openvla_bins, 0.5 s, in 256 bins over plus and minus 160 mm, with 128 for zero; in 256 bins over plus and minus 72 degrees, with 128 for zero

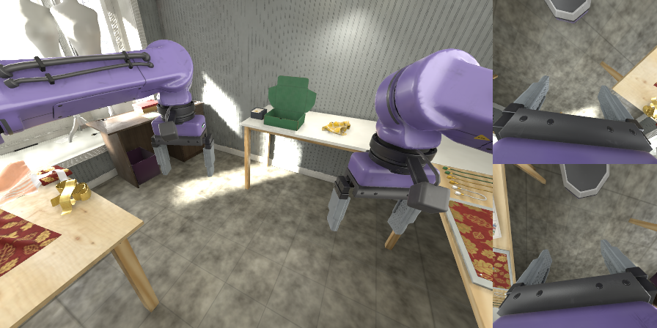R 201 98 341, 0 84 55, -100 -4 6, 94. L -135 11 467, 0 84 54, -100 -4 6, 94. Base. Head 4 33. Camera 666, 0 -84 -54

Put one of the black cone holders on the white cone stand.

128 128 128 128 128 128 255 129 128 128 128 128 128 255 205 118 102 128 128
